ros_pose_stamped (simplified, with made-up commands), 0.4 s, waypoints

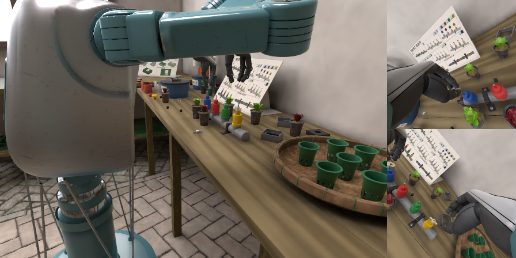R 495 -176 976, 1 0 -100, 100 -6 1, 26, tips 16 26 125, 24 67 126, 6 67 125. L 583 81 922, 0 0 -100, -99 -16 0, 4, tips 15 -37 124, 24 -53 125, 7 -58 125. Base. Camera -82 -720 1078, 56 76 -34, 81 -59 1
right_pose: {position: {x: 0.4946, y: -0.1759, z: 0.9764}, orientation: {x: 0.727, y: 0.687, z: 0.004, w: 0.002}}
right_gripper: {position: 0.0261}
right_thumb: {thumb_x: 0.0156, thumb_y: 0.0263, thumb_z: 0.1247}
right_index: {index_x: 0.0235, index_y: 0.0673, index_z: 0.1256}
right_middle: {middle_x: 0.0061, middle_y: 0.0675, middle_z: 0.1253}
left_pose: {position: {x: 0.5830, y: 0.0814, z: 0.9222}, orientation: {x: 0.760, y: -0.649, z: -0.003, w: 0.000}}
left_gripper: {position: 0.0039}
left_thumb: {thumb_x: 0.0150, thumb_y: -0.0366, thumb_z: 0.1241}
left_index: {index_x: 0.0237, index_y: -0.0527, index_z: 0.1254}
left_middle: {middle_x: 0.0068, middle_y: -0.0582, middle_z: 0.1252}
base: {forward: 0.0000, left: 0.0000, turn_left: 0.000}

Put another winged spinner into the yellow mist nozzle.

right_pose: {position: {x: 0.4885, y: -0.1767, z: 0.9914}, orientation: {x: 0.709, y: 0.705, z: 0.003, w: 0.002}}
right_gripper: {position: 0.0258}
right_thumb: {thumb_x: 0.0157, thumb_y: 0.0261, thumb_z: 0.1247}
right_index: {index_x: 0.0236, index_y: 0.0682, index_z: 0.1257}
right_middle: {middle_x: 0.0061, middle_y: 0.0673, middle_z: 0.1253}
left_pose: {position: {x: 0.5826, y: 0.0825, z: 0.9169}, orientation: {x: 0.760, y: -0.650, z: -0.002, w: 0.001}}
left_gripper: {position: 0.0000}
left_thumb: {thumb_x: 0.0142, thumb_y: -0.0437, thumb_z: 0.1216}
left_index: {index_x: 0.0232, index_y: -0.0522, index_z: 0.1249}
left_middle: {middle_x: 0.0062, middle_y: -0.0526, middle_z: 0.1228}
